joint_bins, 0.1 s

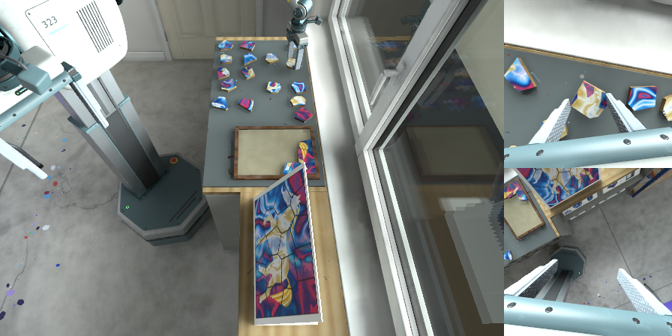R joints 130 50 -99 117 -57 98 -112, 457 -250 562, 0 0 -100, 0 -100 0, 128. L joints 64 82 -102 76 -84 52 47, 411 731 59, 0 0 -100, 81 -58 0, 76. Torso joints 934. Base. Camera 905 -302 1004, -29 40 -87, 81 58 0

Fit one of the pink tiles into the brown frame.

128 128 128 128 128 128 128 255 130 123 130 137 119 132 129 132 128 128 128 128
